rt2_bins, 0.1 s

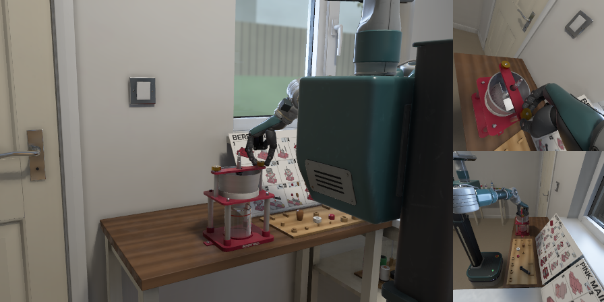R 492 -77 222, 0 0 -100, 78 62 1, 19, tips 15 29 125, 25 63 126, 6 64 126, -10 41 66, -21 39 60. Base. Camera -409 549 445, 86 -49 -18, -49 -87 2

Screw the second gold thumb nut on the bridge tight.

0 128 128 127 128 128 124 244 129 137 124 127 124 127 128 123 126 128 128 126 128 128 127 128 128 128
